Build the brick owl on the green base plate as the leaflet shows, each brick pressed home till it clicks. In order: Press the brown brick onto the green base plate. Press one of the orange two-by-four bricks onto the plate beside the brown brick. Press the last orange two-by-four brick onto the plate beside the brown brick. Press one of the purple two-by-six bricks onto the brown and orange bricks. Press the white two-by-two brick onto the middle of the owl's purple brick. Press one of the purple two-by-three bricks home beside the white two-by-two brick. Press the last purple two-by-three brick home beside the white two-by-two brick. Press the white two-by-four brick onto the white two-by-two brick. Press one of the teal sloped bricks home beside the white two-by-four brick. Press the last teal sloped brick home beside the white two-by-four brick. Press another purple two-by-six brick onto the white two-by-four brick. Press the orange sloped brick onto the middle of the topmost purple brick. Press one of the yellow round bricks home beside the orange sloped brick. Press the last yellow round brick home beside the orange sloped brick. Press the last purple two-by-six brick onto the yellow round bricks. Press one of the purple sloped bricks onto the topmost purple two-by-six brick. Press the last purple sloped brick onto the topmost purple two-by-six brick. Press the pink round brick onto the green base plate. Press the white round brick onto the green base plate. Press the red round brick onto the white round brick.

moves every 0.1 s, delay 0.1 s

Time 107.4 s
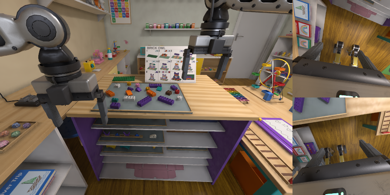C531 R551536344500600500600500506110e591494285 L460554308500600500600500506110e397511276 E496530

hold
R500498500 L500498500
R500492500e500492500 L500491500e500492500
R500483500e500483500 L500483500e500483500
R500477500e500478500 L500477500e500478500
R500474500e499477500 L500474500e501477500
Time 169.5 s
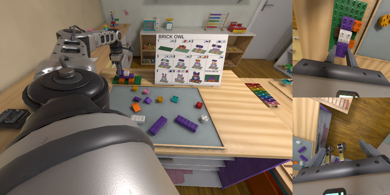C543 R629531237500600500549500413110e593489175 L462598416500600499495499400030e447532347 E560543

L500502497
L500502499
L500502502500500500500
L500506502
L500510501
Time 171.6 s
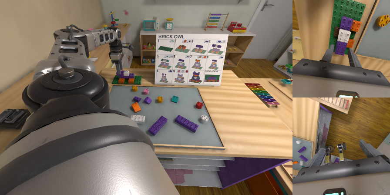C543 R629531237500600500549500413110e593489175 L463595414500600500494500400044e444531345 E560543

L525491455500508500500
L529502448500510500500
L531506445499511500500
L531507444499512500500e486499488
L531508444499512500500e490501491
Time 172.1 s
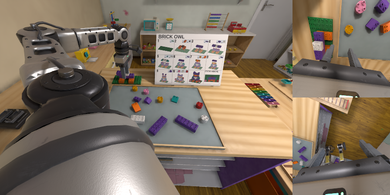C543 R629531237500600500549500413110e593489175 L477590390500600501478501402044e430528336 E560543

L530509447499510499500e495500495
L526509454499508499500e499501499
L520509463498506500500
L514508476
L508507487499501500500
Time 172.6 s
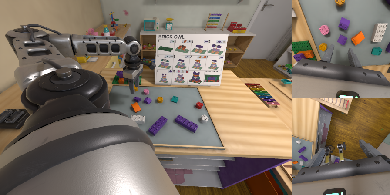C543 R629531237500600500549500413110e593489175 L491594364500600501462500408044e427528333 E560543

L503504495
hold
hold
hold
B500500506
B500500518
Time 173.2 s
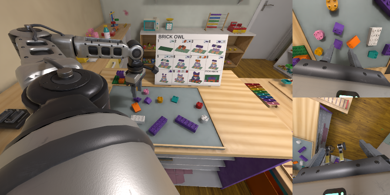C543 R629531237500600500549500413110e593489175 L493596360500600500461500408044e427528334 E560543

R500500501 L499500500 B500500533
B500500545
R499500501 L499500500 B500500555
R499500501 B500500564
L499500500 B500500570
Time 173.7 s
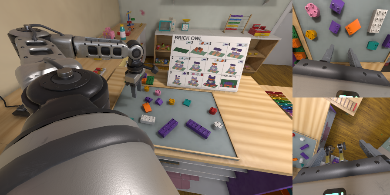C543 R629531237500600500549500413110e593489175 L492596360500600500461500408044e427528333 E560543

R500500501 B500500573
B500500573
B500500571
B500500565
B500500557
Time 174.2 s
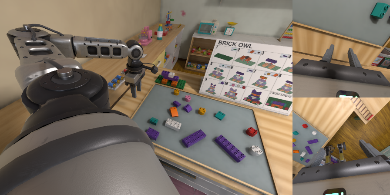C543 R629531237500600500549500413110e594489176 L492596360500600500461500408044e427528333 E560543

B500500548
R500500499 L501500500 B500500536
B500500523
R501500498 L501500500
L501500500
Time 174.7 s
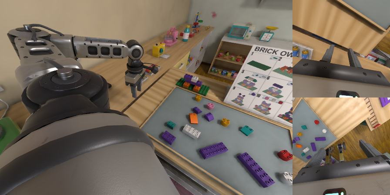C543 R629531237500600500549500413110e594489176 L493596360500600500461500408044e427528333 E560543

hold
hold
hold
L505501492500501500500
L512502482500502500500
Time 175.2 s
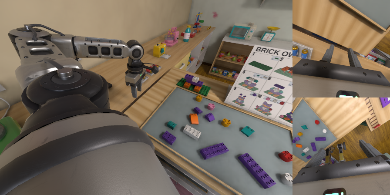C543 R629531237500600500549500413110e594489175 L493596361500600500461500408044e427528334 E560543

L522502467500505500500
L530503454500508500500
L534504447500511500500
L536505444500513500500
L537505443500513500500
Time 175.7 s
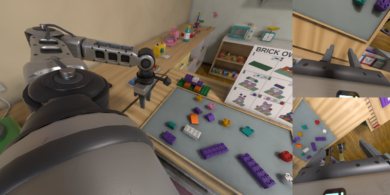C543 R629531237500600500549500413110e594489175 L505598341499600500450500413044e435529340 E560543

L536505444499512499500
L533506449499510499500e558512522
L528507455500508500500
L521506469500505500500
L512506481
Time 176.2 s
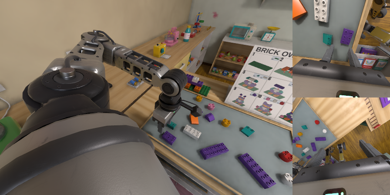C543 R629531237500600500549500413110e594489175 L523601312500600501433500425044e465536352 E560543

L505504492
hold
hold
hold
L500509500
L500516500
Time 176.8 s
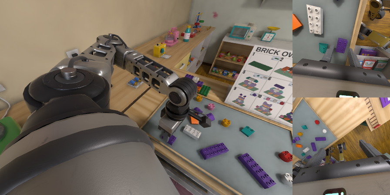C543 R629531237500600500549500413110e594489175 L526603307500600500432500426044e472538353 E560543

L500515500
L500510500
L500505500
hold
L500500500
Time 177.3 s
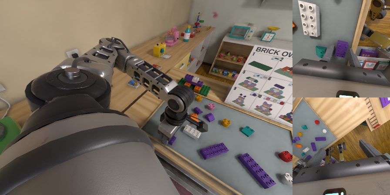C543 R629531237500600500549500413110e594489175 L526609307500600500432500426044e473541352 E560543

hold
L500500500500500500460
L500500500500500500460
L500500500500500500469
hold
L500499500
L501492499
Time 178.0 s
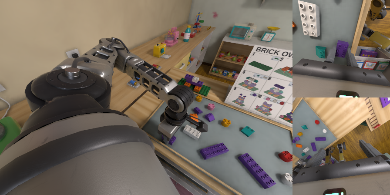C543 R629531237500600500549500413110e594489175 L526609307500600500432500426031e473541352 E560543

L506483500
L521476506500499500500
L535473516500497500500
L536473532500494500500
L529475546500491500500
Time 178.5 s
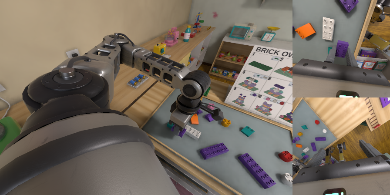C543 R629531237500600500549500413110e593489175 L537598312500600500435500424031e478538353 E560543

L515478556500489500500
L503481560500489500500e480489500
L496484556501491499500e479490499
L493488548501493500500
L493494534501496500500
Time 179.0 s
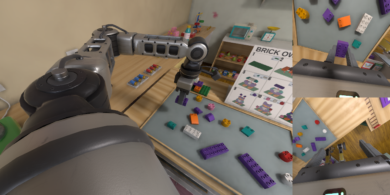C543 R629531237500600500549500413110e594489175 L542587341500600500450500414031e472533353 E560543

L496499520500498500500
L498501509
hold
L500500500501500500500
hold
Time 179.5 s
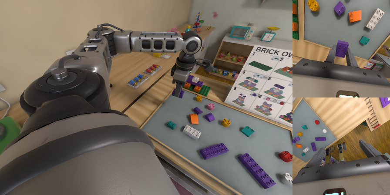C543 R629531237500600500549500413110e594489175 L540586349500600500452500412031e468532353 E560543

B500500499
B500500491
B500500476
R501500499 B500500460
R501500498 L501500499 B500500447
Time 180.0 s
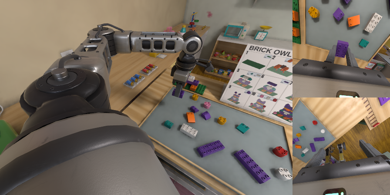C543 R629531237500600500549500413110e594489177 L541586349500600500452500412031e466532352 E560543

B500500438
R500500499 B500500433
B500500434
L500500500 B500500441
B500500451
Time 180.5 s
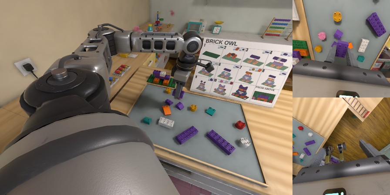C543 R629531236500600500549500413110e595489177 L541586349500600500452500412031e466532352 E560543

B500500464
R499500501 B500500481
L499500501
R499500502 L498500501
R500500501 L499500500
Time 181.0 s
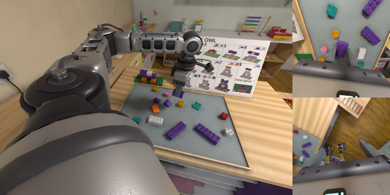C543 R629531237500600500549500413110e594489175 L540586349500600500452500412031e469532353 E560543

hold
hold
hold
L498500507
L495501517500499500500
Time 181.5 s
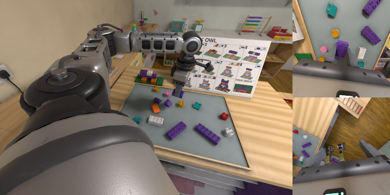C543 R629531237500600500549500413110e594489175 L540586349500600500452500412031e468532353 E560543

L490502531500497500500
L486503543500496500500
L483503552500494500500
L482503557500493500500
L481504558501492500500
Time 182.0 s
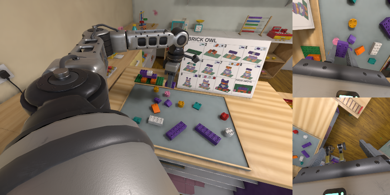C543 R629531237500600500549500413110e594489175 L534588371500600499459499409031e464533352 E560543

L481504558501492500500
L482503558501493500500
L483504556501494500500e521499504
L485505550501495500500e524499502
L488505542501496500500e529502502
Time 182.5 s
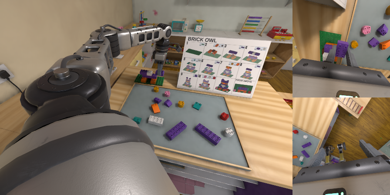C543 R629531237500600500549500413110e594489175 L524590402500600499472499404031e470533353 E560543

L491506529e525503501
L495506517501499500500e516502500
hold
L501501502
hold
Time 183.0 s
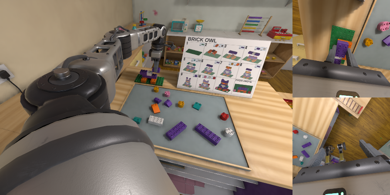C543 R629531237500600500549500413110e594489175 L521592413500600500474500403031e480534353 E560543

L500500500
L500501500
L499506500
L499512499500499500500
L498513500
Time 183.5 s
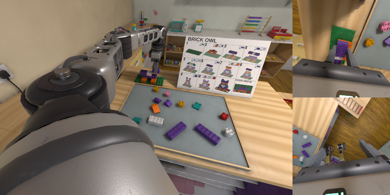C543 R629531237500600500549500413110e594489175 L520594413500600500475500403031e481535353 E560543

L498511500
L499508500
L499506500
L501503501
L502501502
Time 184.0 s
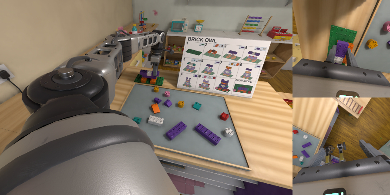C543 R629531237500600500549500413110e594489175 L520599413500600500475500403031e480537353 E560543

L501501500
L499501498
L499506498
L500510499
L500510500
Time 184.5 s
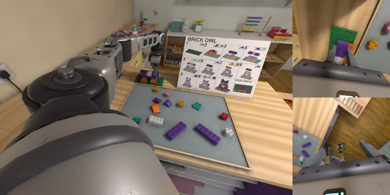C543 R629531237500600500549500413110e594489175 L520600413500600501475501403031e480537353 E560543

hold
L500504500
L500501500
L500500500
hold
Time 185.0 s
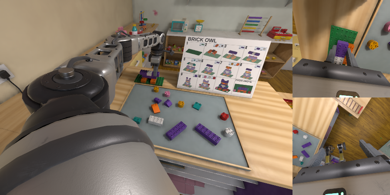C543 R629531237500600500549500413110e594489175 L520600413500600500475500403031e481537353 E560543

hold
L500500499500500500514
hold
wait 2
L500496500
L500488500
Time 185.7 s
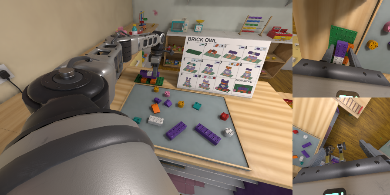C543 R629531237500600500549500413110e594489175 L520600413500600500475500403045e480537353 E560543

L499476495
L499465485
L499468471500501500500
L498485458
L497499449
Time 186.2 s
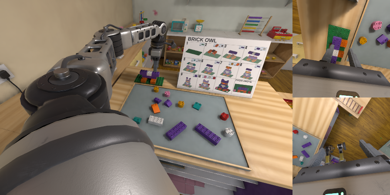C543 R629531237500600500549500413110e594489175 L520587406500600500475500403045e470533353 E560543

L497508443499501500500
L498512440499502500500
L498514438499502500500
L497514437499502500500
L497515437499502500500
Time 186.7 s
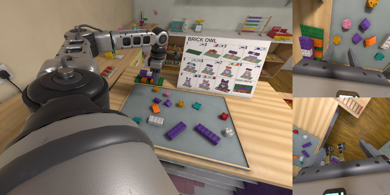C543 R629531237500600500549500413110e594489175 L518590376500600501472501404045e451532348 E560543

L497515437499502500500
L497515437
L497514439498501500500
L498514446498502500500
L498513456
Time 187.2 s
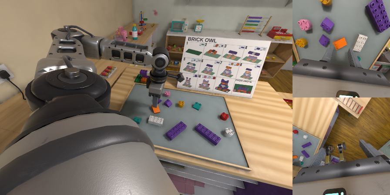C543 R629531237500600500549500413110e594489175 L516598342500600501470501405045e444531345 E560543

L498511470
L499509483
L500505493
hold
hold
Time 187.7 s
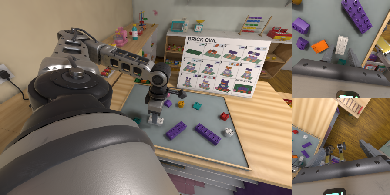C543 R629531237500600500549500413110e594489175 L515603328500600500468500405045e447533347 E560543

L500508500
L500516500
L500516500
L501510500
L500505500
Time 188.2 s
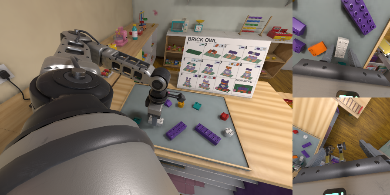C543 R629531237500600500549500413110e594489175 L515608328500600500468500405045e448534347 E560543

hold
hold
hold
L500500500500500500460
L500500500500500500460
L500500500500500500460
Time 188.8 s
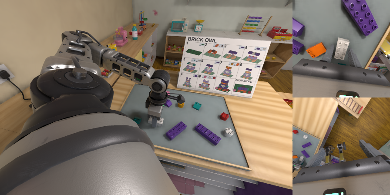C543 R629531237500600500549500413110e594489175 L515609328500600500468500405043e448534347 E560543

L500500500500500500490
L500495500500500500490
L500488500500500500490
L500478507
L499469520
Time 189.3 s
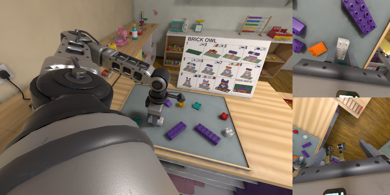C543 R629531237500600500549500413110e594489175 L515607328500600500469500405030e448534347 E560543

L498470536500499500500
L497480550
L497489559500499500500
L496493562
L496494562501498500500
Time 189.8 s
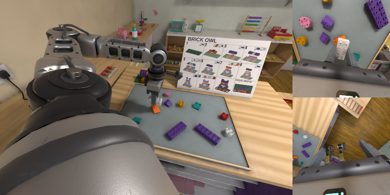C543 R629531237500600500549500413110e594489175 L514594349500600499470499405030e442530344 E560543

L496495562
L496496563501498501500
L496496563
L497496562501499500500
L497496562501499500500
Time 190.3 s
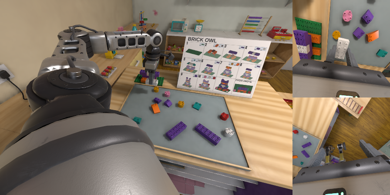C543 R629531237500600500549500413110e594489175 L512591383500600499473499404030e450532348 E560543

L497497559e537502511
L498499552502499501500e541500509
L498500540e537502506
L499503525501499501500
L499504513
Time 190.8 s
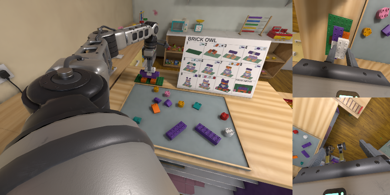C543 R629531237500600500549500413110e593489175 L510590412500600499474499403030e470535353 E560543

hold
L500501501501500500500
hold
hold
L499505501
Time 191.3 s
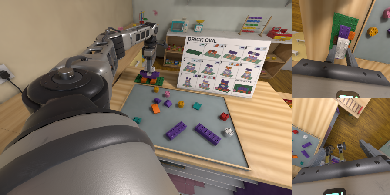C543 R629532237500600500549500413110e594489175 L510591415500600500475500403030e474535353 E560543

L499509501500500499500
L502508500
L503505499
L502503501
L499502502
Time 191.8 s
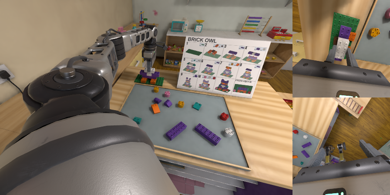C543 R629532237500600500549500413110e594489175 L510594416501600500475500403030e474536353 E560543

L500502500
L500503498
L501510498
L500518500
L500519500
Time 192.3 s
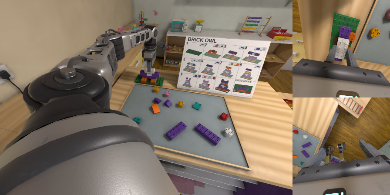C543 R629532237500600500549500413110e594489176 L511594416501600501475501403030e474537353 E560543

L500515500
L500510500
L500504500
L500503500
hold
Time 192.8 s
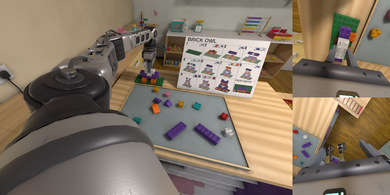C543 R629532237500600500549500413110e594489175 L511595416502600501475501403031e474537353 E560543

hold
hold
L500503499499500501514
hold
hold
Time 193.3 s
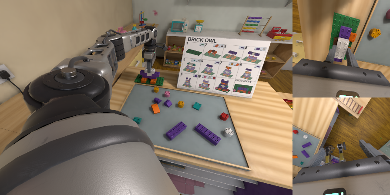C543 R629531237500600500549500413110e594489175 L511595416501600500475500403044e474537353 E560543

hold
L500498500
L500491500
L502483498
L512477487500496500500
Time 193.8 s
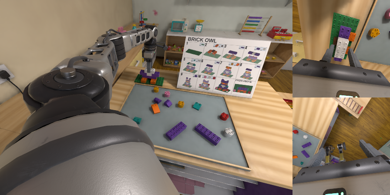C543 R629532237500600500549500413110e594489175 L511593415501600500475500403045e474537353 E560543

L524477474500490500500
L533490464500485500500
L539504458500481500500
L541511455500477500500e502502501
L542513455499475500500e509502501
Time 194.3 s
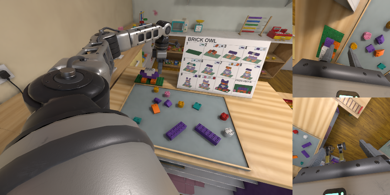C543 R629532237500600500549500413110e594489175 L526588398500600501500501400045e470535353 E560543

L542513455499474499500
L540514456499474500500
L540513457499474500500
L541512456500474500500
L541513456500475500500
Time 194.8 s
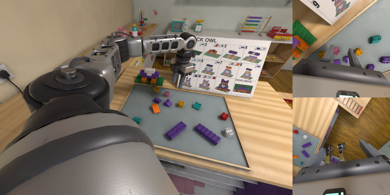C543 R629531237500600500549500413110e594489175 L548594374500600500547500412045e478538353 E560543

L540513457500477500500e532508496
L537513460499482500500e532505495
L531512466499487500500
L521511477500491500500
L512509487500495499500
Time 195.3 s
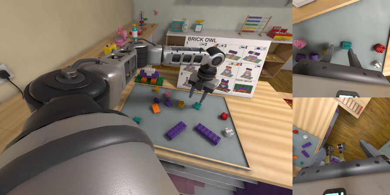C543 R629531237500600500549500413110e593489175 L568601352499600500574501433045e495542351 E560543

L505505494
hold
hold
hold
L500509500
L501516500500499500500
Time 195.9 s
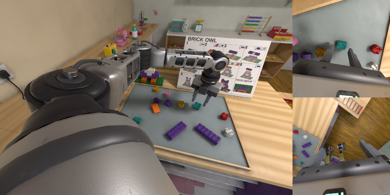C543 R629531237500600500549500413110e594489175 L570603350500600500576500435045e498543350 E560543

L501516501
L500511501
hold
L500501499
hold
